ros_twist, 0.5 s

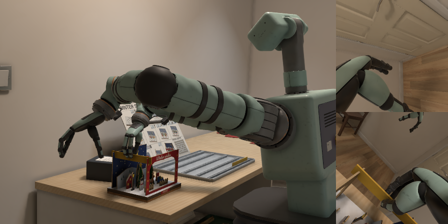R 592 50 150, -2 13 -99, -2 99 13, 9, tips 13 28 104, 18 50 106, 3 50 106. L 478 432 232, -23 29 -93, -73 -68 -3, 81, tips 13 10 103, 18 -89 104, 3 -90 105. Base. Camera -344 1350 508, 52 -85 -13, -85 -53 4

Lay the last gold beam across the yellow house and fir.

right_twist: {linear: {x: -0.002, y: -0.009, z: 0.037}, angular: {x: 0.00, y: -0.01, z: -0.01}}
right_gripper: {position: 0.013}
right_thumb: {thumb_x: 0.000, thumb_y: 0.000, thumb_z: 0.000}
right_index: {index_x: 0.001, index_y: -0.002, index_z: 0.000}
right_middle: {middle_x: 0.000, middle_y: 0.000, middle_z: 0.000}
left_twist: {linear: {x: 0.000, y: 0.000, z: 0.000}, angular: {x: 0.00, y: 0.00, z: 0.00}}
left_gripper: {position: 0.081}
left_thumb: {thumb_x: 0.000, thumb_y: 0.000, thumb_z: 0.000}
left_index: {index_x: 0.000, index_y: 0.000, index_z: 0.000}
left_middle: {middle_x: 0.000, middle_y: 0.000, middle_z: 0.000}
cmd_vel: {linear: {x: 0.000, y: 0.000}, angular: {z: 0.000}}
